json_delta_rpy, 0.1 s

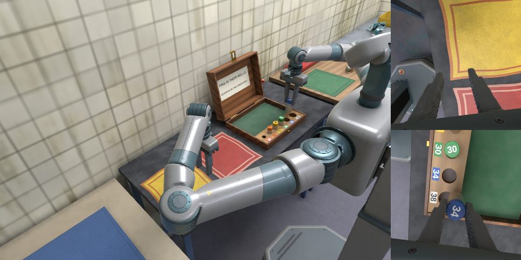R 484 -303 125, 0 0 -100, 100 0 0, 33. L 430 378 162, 0 -1 -100, 100 0 0, 46. Base. Camera -148 863 933, 62 -49 -61, -67 -74 -8

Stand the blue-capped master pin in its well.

{"right": {"position": {"x": -3.6, "y": 7.9, "z": -6.1}, "grip": 0.18}, "left": {"position": {"x": 0.1, "y": 0.4, "z": -0.2}}}
